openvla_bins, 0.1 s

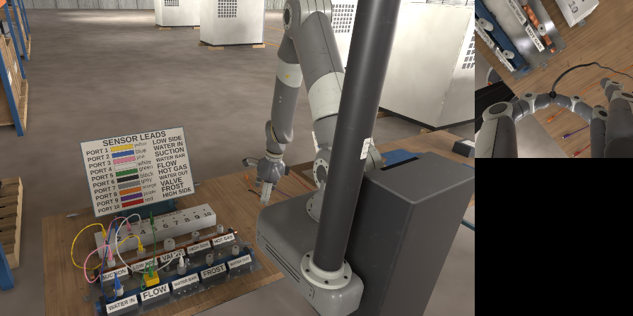R 98 149 1256, -15 86 49, 15 -47 87, 5, tips 0 -17 159, 30 94 177, 0 11 162, -30 95 177. Base. Camera 898, 3 -89 -45

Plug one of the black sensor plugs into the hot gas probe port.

118 128 127 129 121 139 0 128 128 128 128 128 128 128 128 128 128 128 128 128 128 128
